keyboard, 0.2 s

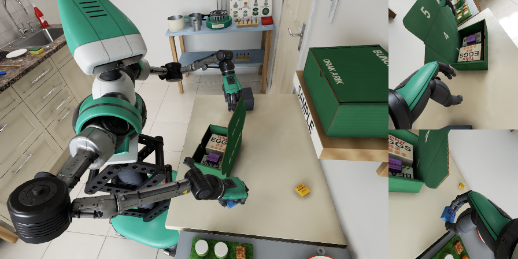R 47 671 359, 4 100 -4, 88 -2 47, 35, tips 15 20 124, 23 70 125, 6 70 126, -10 43 56, -22 42 51. L 93 642 833, 0 100 1, -19 -1 98, 54, tips 15 -12 125, 24 -81 126, 7 -81 125, -10 -40 66, -22 -39 59. Base. Camera 784, -8 69 72, 99 11 0

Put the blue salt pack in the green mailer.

R> a39 r4 w5 i2 q6 x15
